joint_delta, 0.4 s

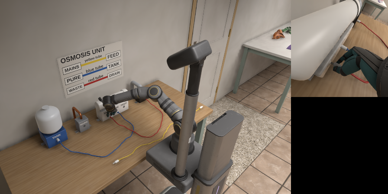R joints 8 65 55 70 99 -75 -24, 612 146 50, 38 27 -88, 1 -96 -29, 2, tips 12 29 104, 13 50 105, 6 38 52. Torso joints 556. Base. Camera -493 802 1074, 61 -56 -56, -66 -75 2

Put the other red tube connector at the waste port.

R493508497485497502495498t504521491i504478490m500500500 B500500500
